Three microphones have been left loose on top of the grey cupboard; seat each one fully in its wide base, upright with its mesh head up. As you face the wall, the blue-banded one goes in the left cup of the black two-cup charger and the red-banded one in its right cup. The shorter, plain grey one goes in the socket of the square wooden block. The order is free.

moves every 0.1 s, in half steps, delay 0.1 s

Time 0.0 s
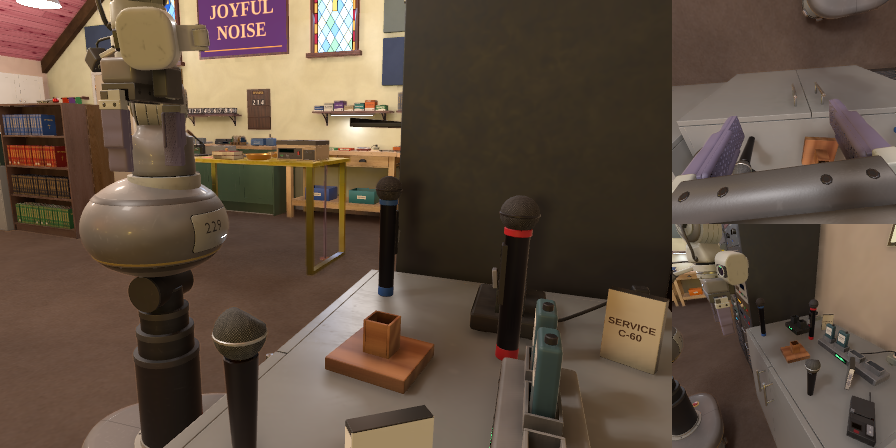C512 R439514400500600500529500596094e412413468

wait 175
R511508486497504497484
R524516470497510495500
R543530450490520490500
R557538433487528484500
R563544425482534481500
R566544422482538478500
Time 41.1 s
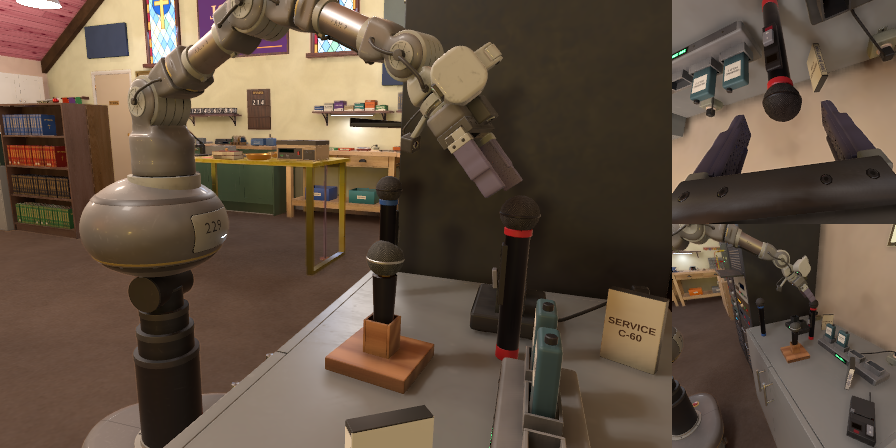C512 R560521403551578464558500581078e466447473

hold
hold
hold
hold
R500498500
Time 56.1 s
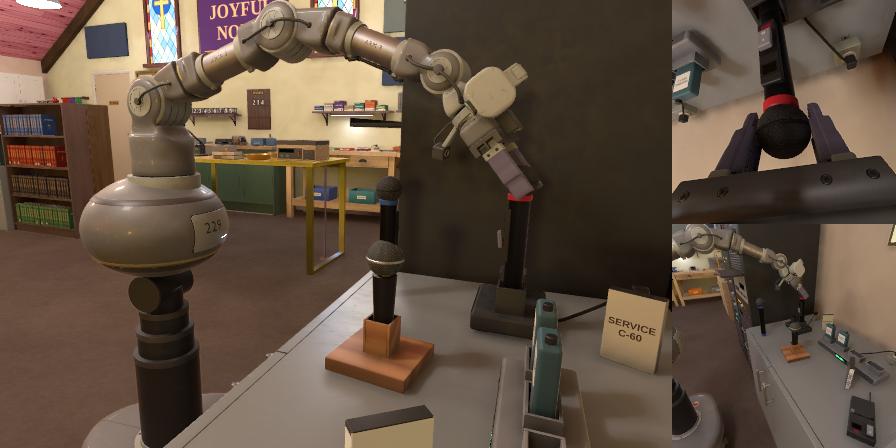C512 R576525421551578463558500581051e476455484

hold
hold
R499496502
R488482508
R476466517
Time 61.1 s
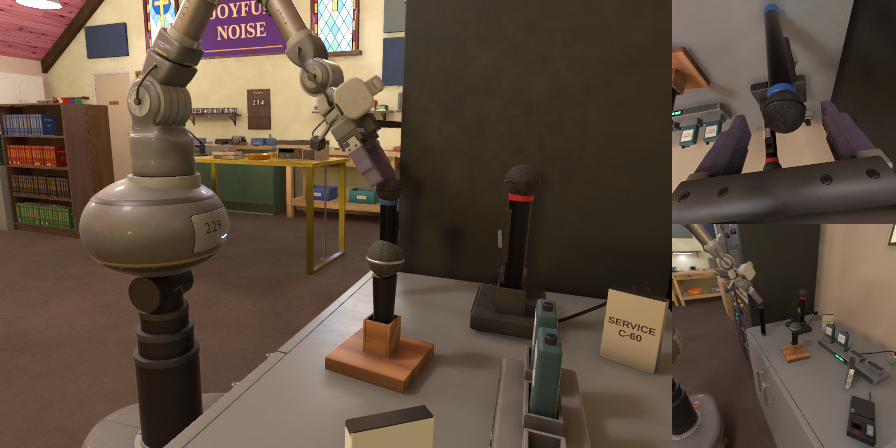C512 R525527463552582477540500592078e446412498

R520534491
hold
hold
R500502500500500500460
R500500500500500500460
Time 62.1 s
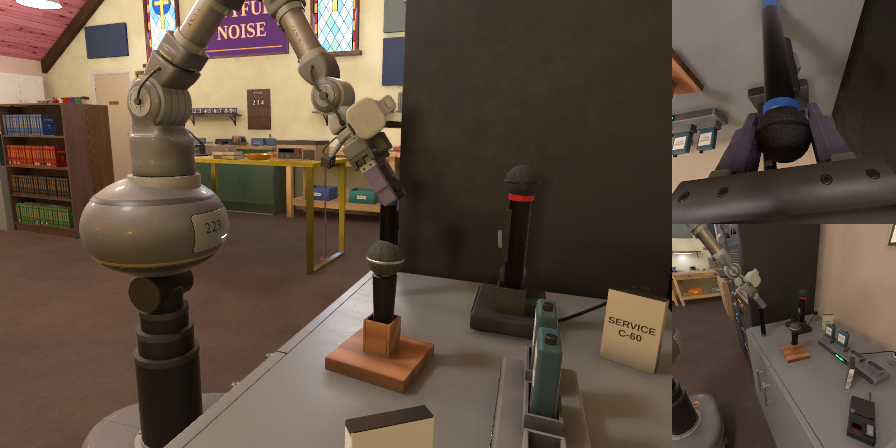C512 R530534461552582477540500592050e453418495

R500500500500500500490
R500500500500500500490
hold
hold
hold
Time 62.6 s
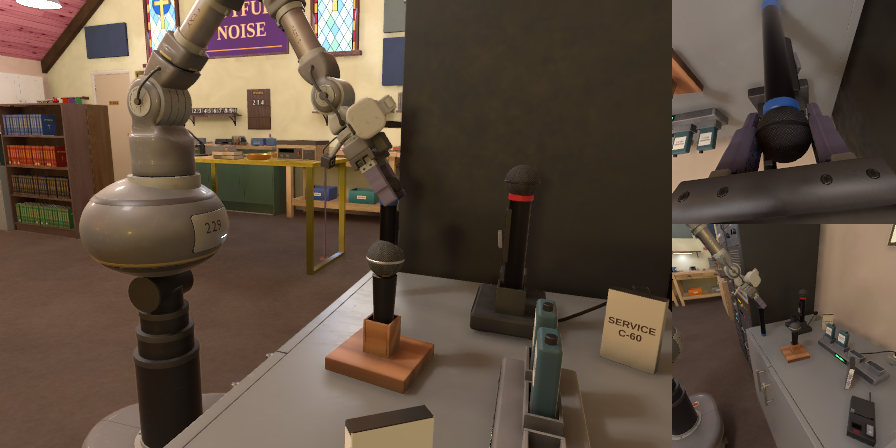C512 R530534461552582477540500592050e453418495

hold
hold
hold
hold
hold
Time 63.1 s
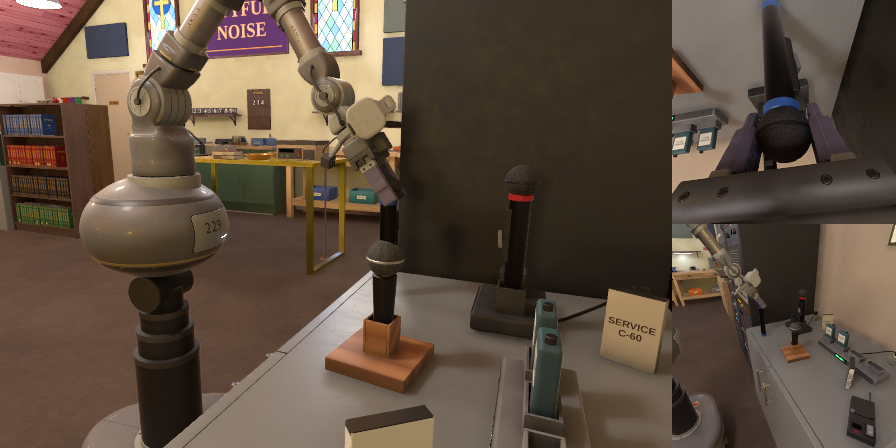C512 R530534461552582477540500592050e453418495

hold
hold
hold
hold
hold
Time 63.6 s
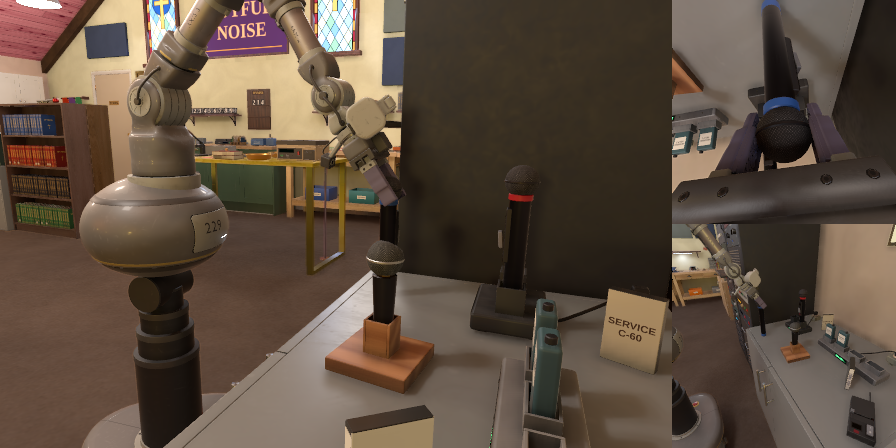C512 R530534461552582477540500592050e453418495

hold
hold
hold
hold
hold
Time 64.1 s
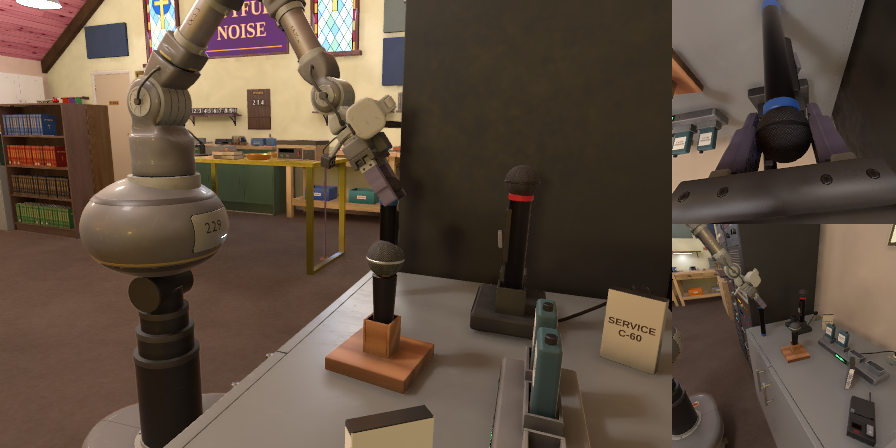C512 R530534461552582477540500592050e453418495

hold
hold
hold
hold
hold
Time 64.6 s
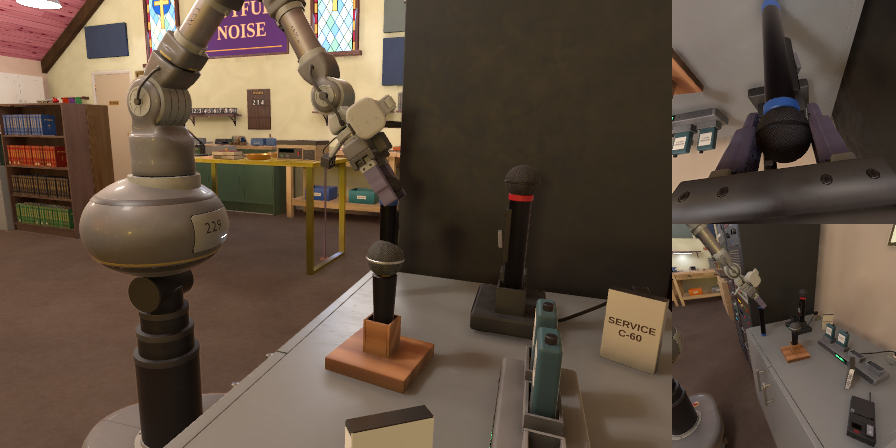C512 R530534461552582477540500592050e453418495

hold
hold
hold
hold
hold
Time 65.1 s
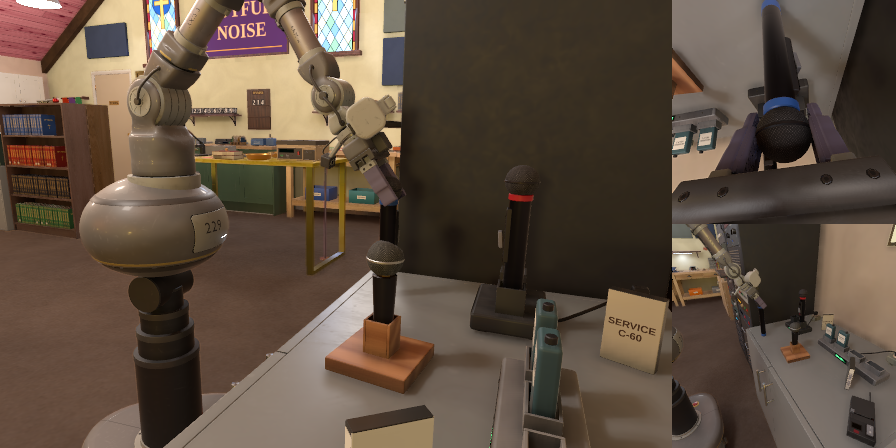C512 R530534461552582477540500592050e453418495

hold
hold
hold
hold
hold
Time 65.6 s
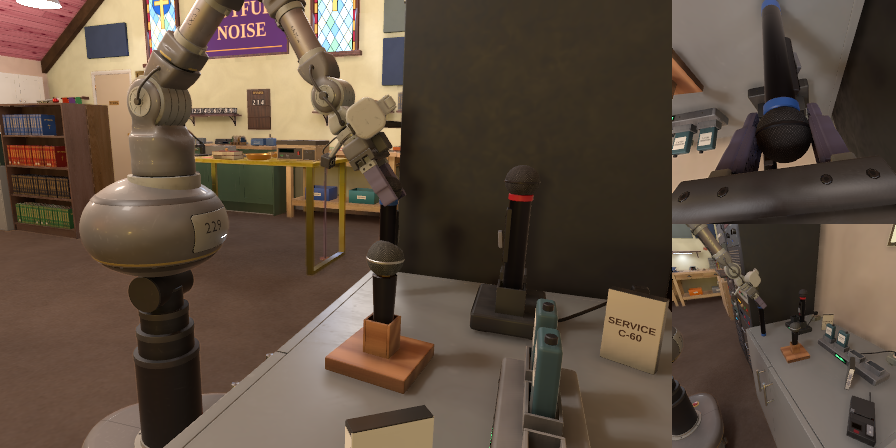C512 R530534461552582477540500592050e453418495

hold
R500486500
R501470498
R504440498
R512416494
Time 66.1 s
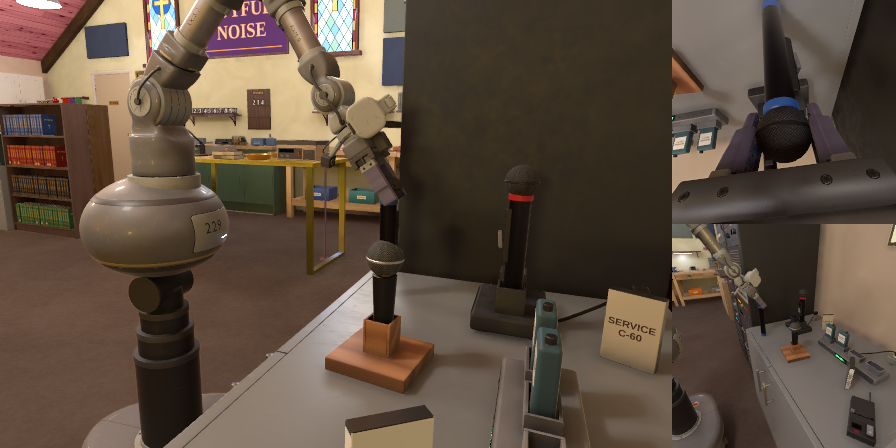C512 R530533461552583477540500592050e453417495

R532394489
R553388481
R581398473
R603418465
R621446458
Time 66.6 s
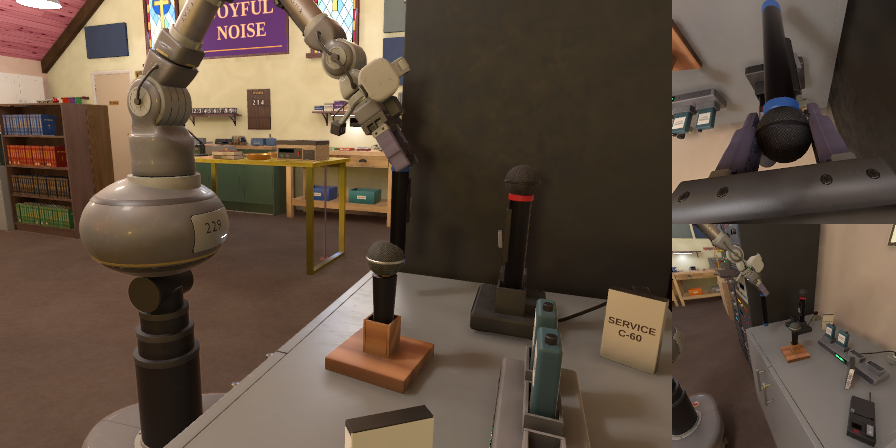C512 R536516459551583477540500592050e447413498

R632466454
R636482455
R637490454
R636496455
R632498454
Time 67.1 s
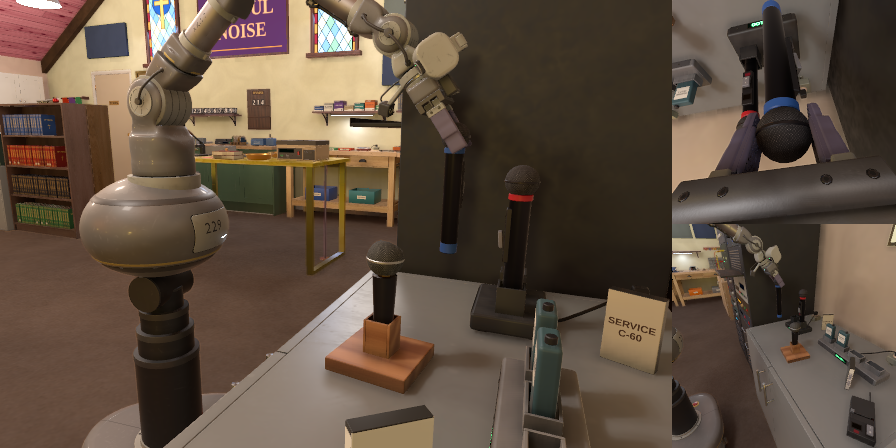C512 R560509451551583478540500592050e460424494

R618504459
R600508465
R571516475
R545520485
R525518492
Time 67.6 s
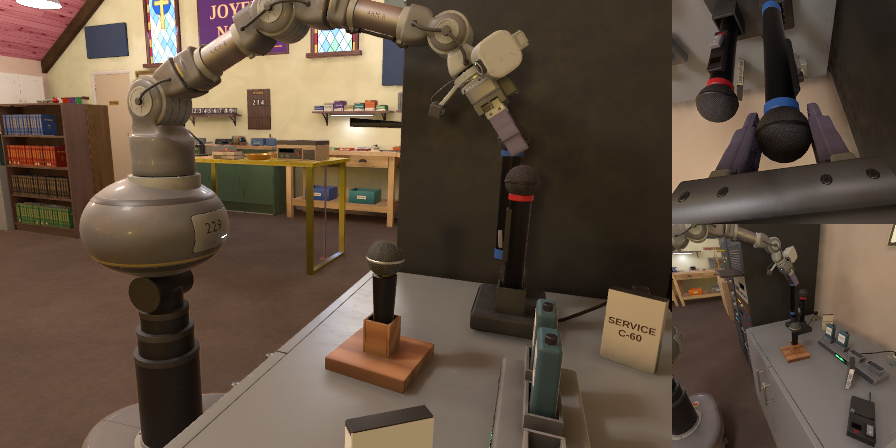C512 R582510443551583478540500592050e475447489

hold
hold
hold
R497498500
hold
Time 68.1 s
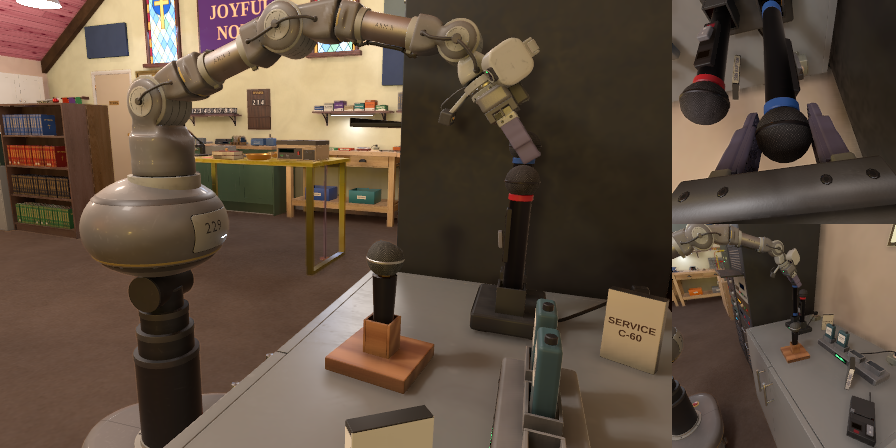C512 R585513442552582477540500592050e477453488

hold
hold
hold
hold
hold
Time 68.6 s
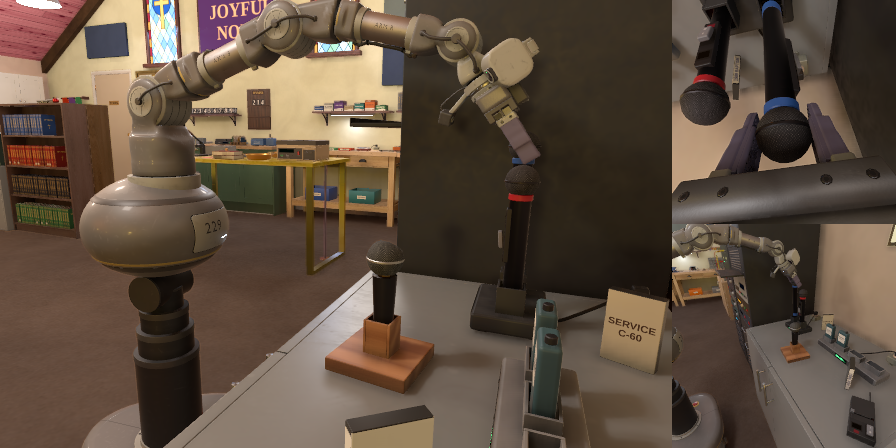C512 R585513442552582477540500592050e477453488

hold
hold
hold
hold
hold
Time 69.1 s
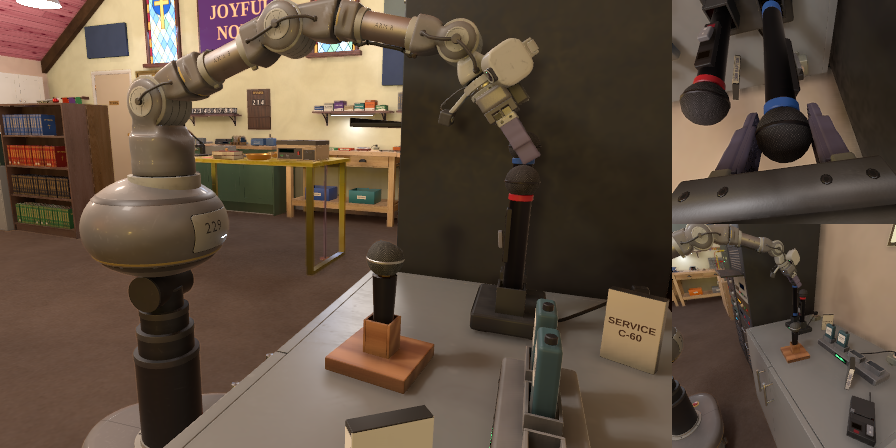C512 R585513442552582477540500592050e477453488

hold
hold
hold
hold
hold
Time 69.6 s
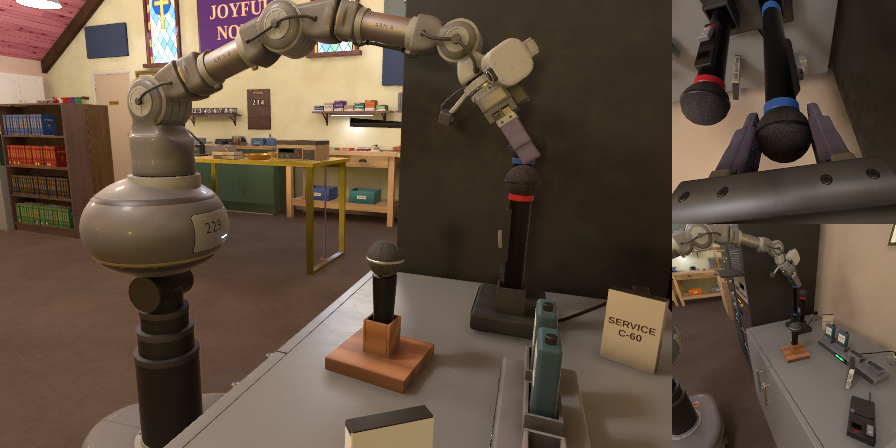C512 R585513442552582477540500592050e477453488

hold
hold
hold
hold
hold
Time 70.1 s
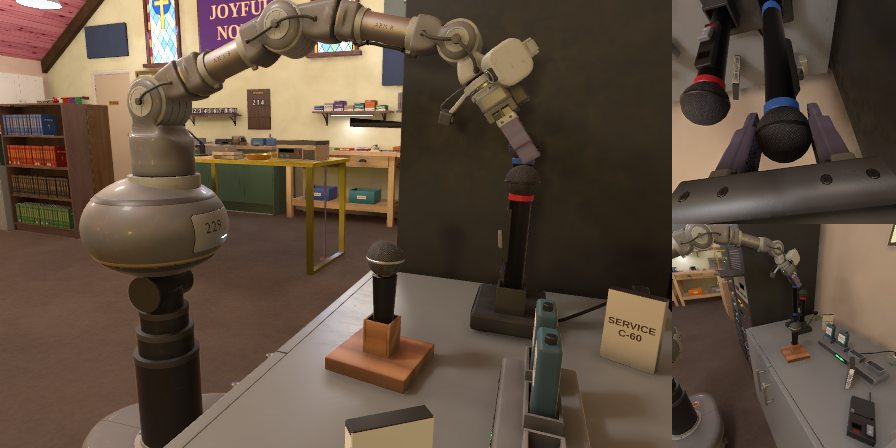C512 R585513442552582477540500592050e477453488

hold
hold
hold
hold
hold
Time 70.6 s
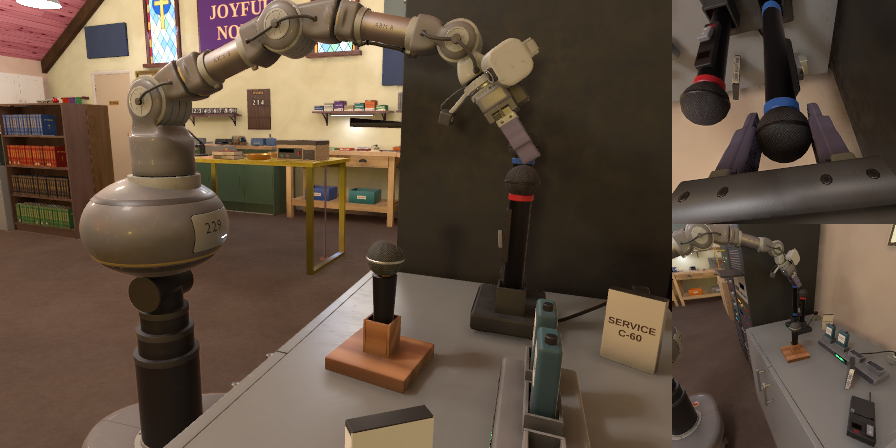C512 R585513442552582477540500592050e477453488

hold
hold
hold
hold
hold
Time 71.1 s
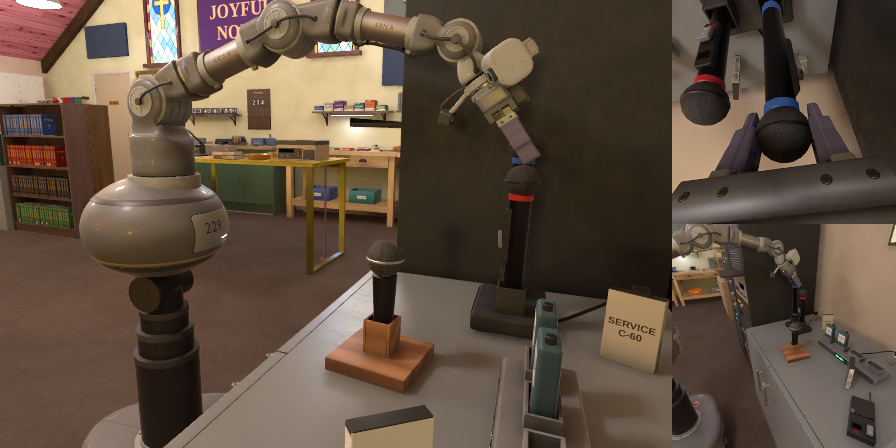C512 R585513442552582477540500592050e477453488

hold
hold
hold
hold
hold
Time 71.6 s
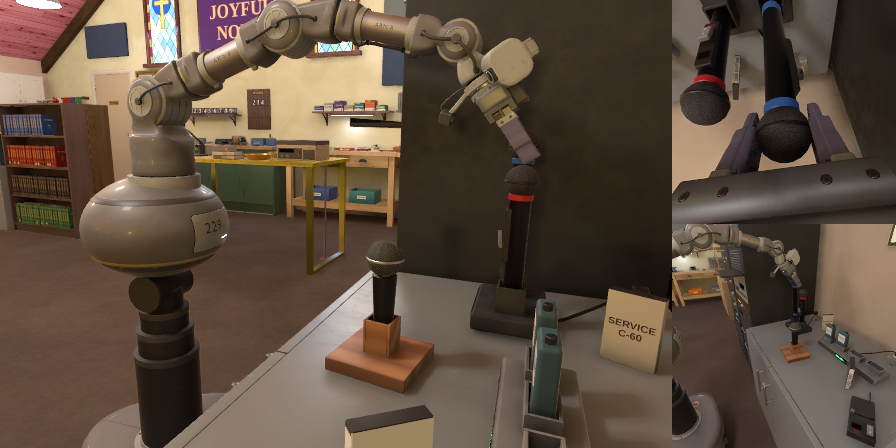C512 R585513442552582477540500592050e477453488

R499502502
R500508503500500503500
R500516503
R502518501
R500514500
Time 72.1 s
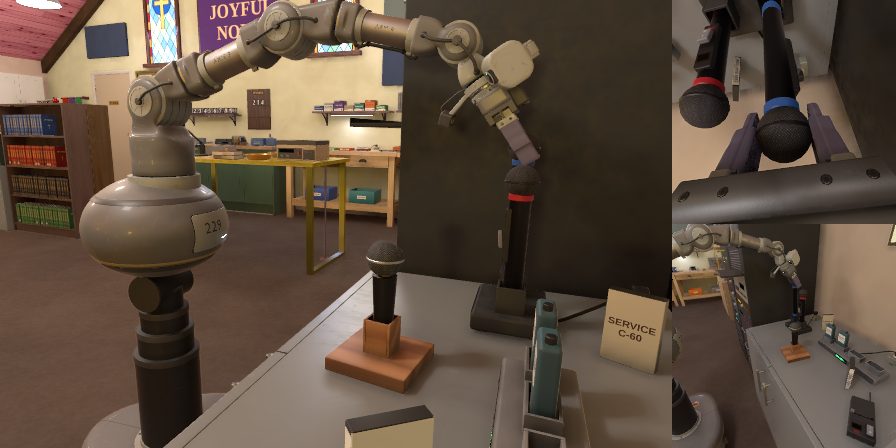C512 R585514442551583477540500592050e477454488

hold
hold
hold
hold
hold
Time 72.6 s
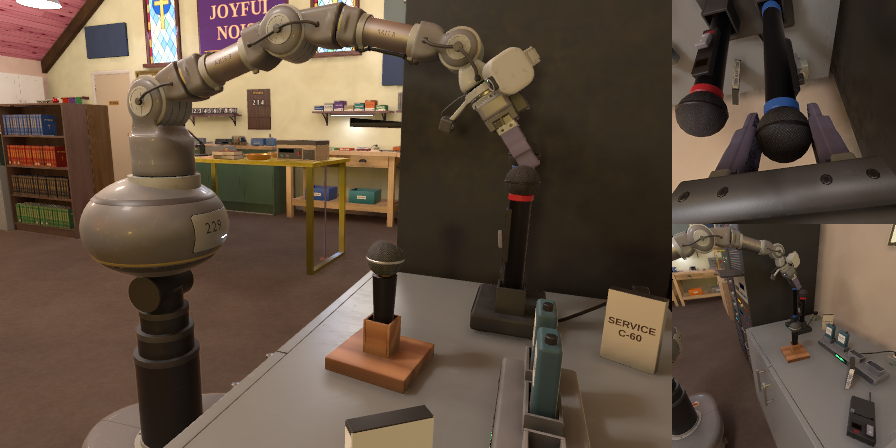C512 R585516442551583477540500592050e478455488

hold
hold
R499494502
hold
hold
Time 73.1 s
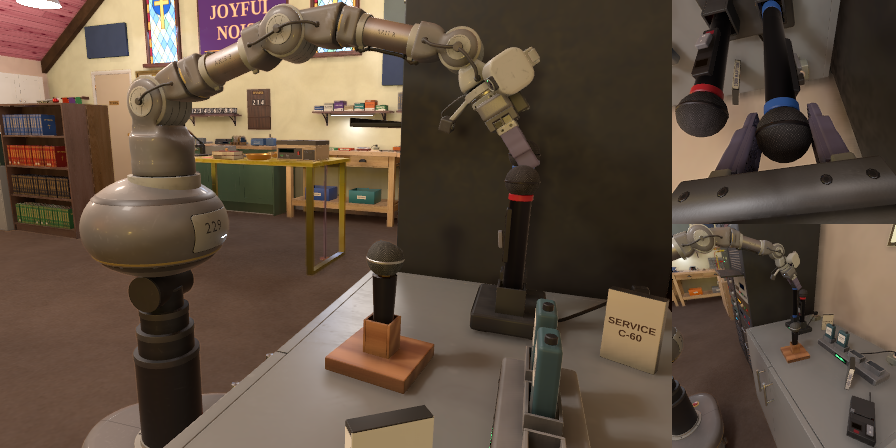C512 R585516442551583477540500592050e478455488

hold
hold
hold
R497512500
R497526500
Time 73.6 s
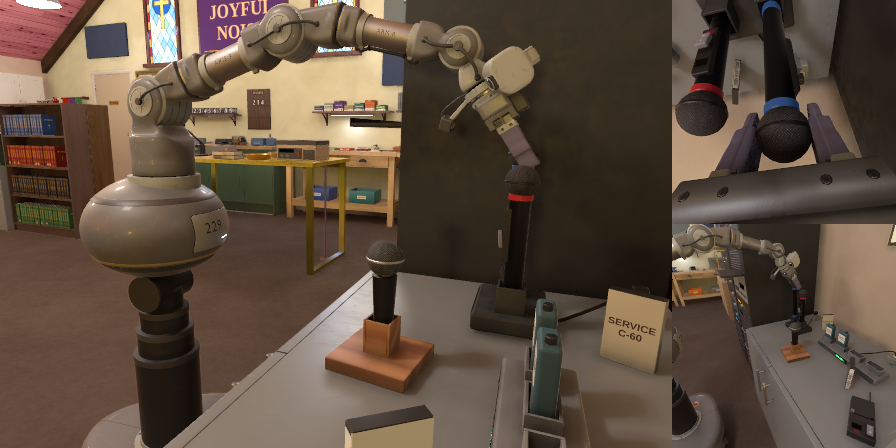C512 R585516442551583477540501592050e478455488

R497542500
R497550500
R499546502
R499536502
R499522502
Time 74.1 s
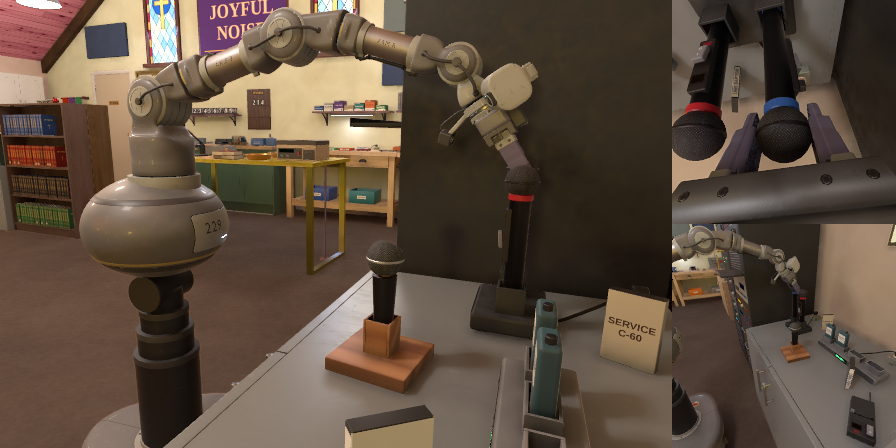C512 R585523442551583477540500592050e478457487

hold
hold
hold
hold
hold
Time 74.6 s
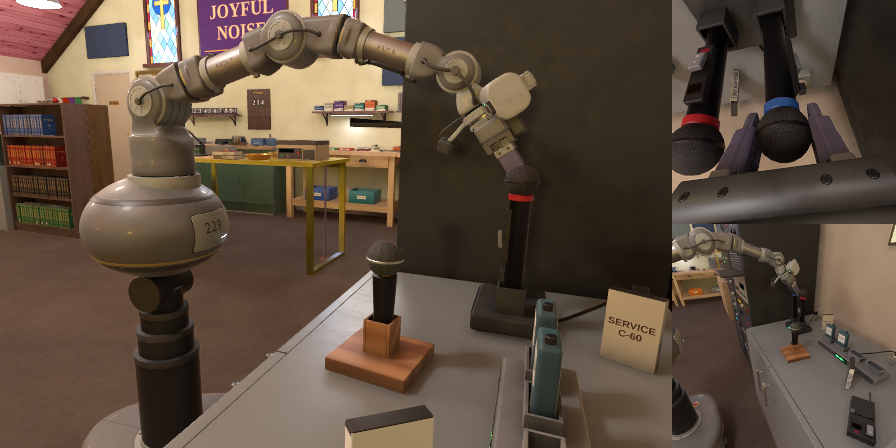C512 R585526442551583477540500592050e479458487

hold
hold
hold
hold
hold
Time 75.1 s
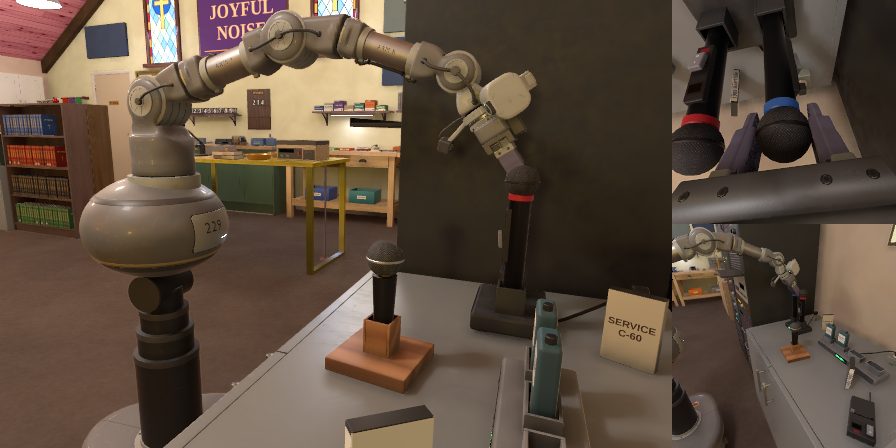C512 R585526442551583477540501592050e479458487

hold
hold
hold
hold
R500504500500500500517
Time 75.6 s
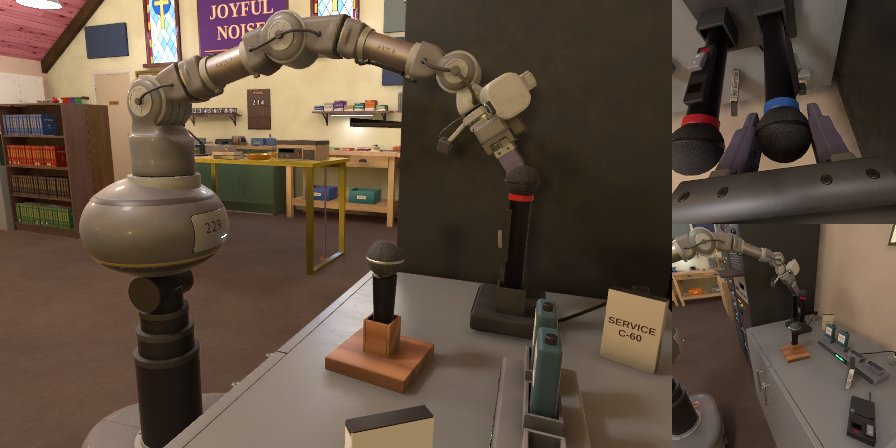C512 R585526442551583477540501592050e479458487

hold
hold
hold
hold
R490486502
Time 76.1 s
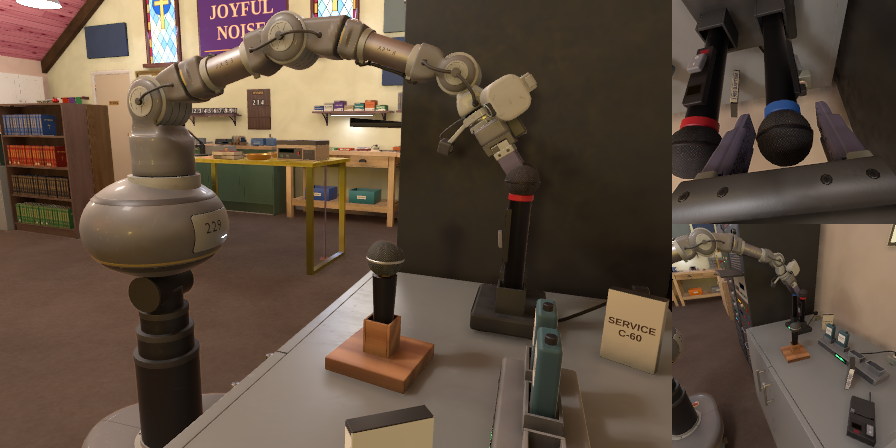C512 R585526442551583477540501592067e479458487

R481470508
R462440516
R444410525502500501511
R433390529
R425380532
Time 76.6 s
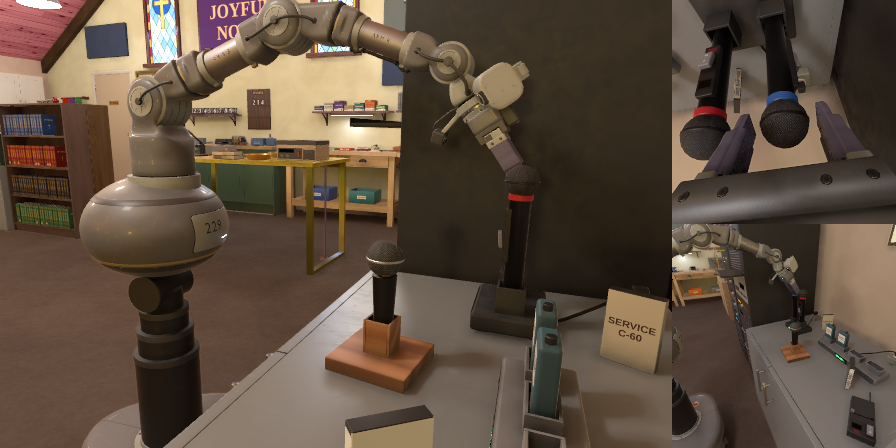C512 R581520444551583477540500592067e475449489

R432392530
R444412525
R463440517
R480468509
hold
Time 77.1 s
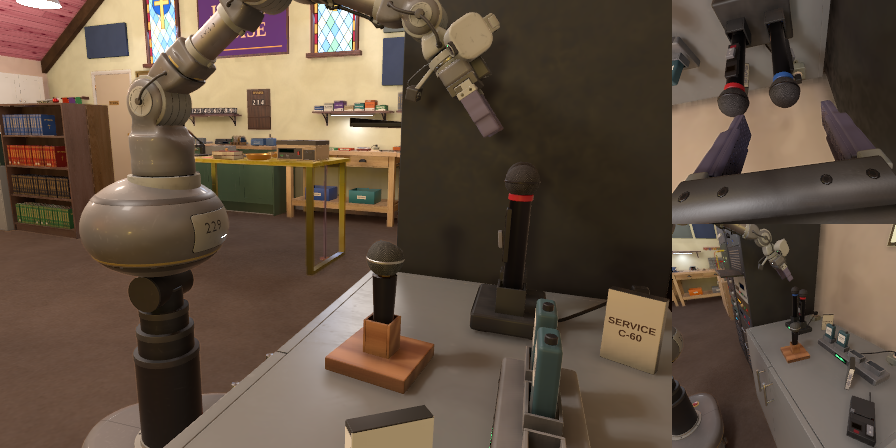C512 R569501449551583477540500592078e464429494

R496494502
hold
hold
hold
hold
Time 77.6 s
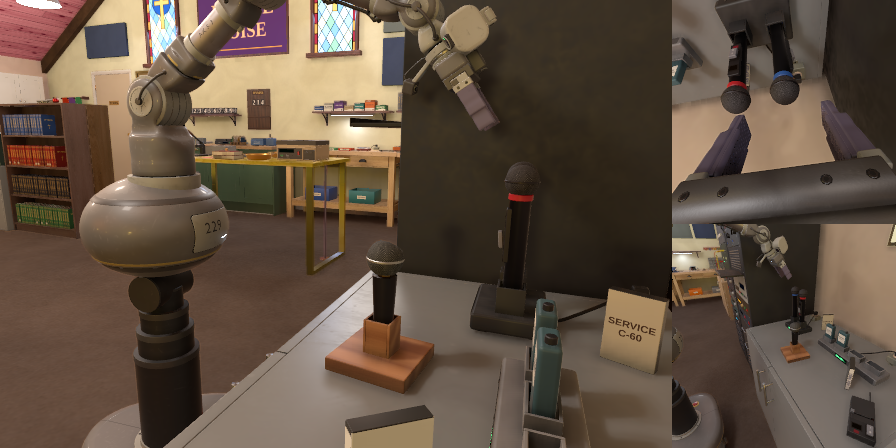C512 R568499450551583478540500592078e463428494

hold
hold
hold
hold
hold
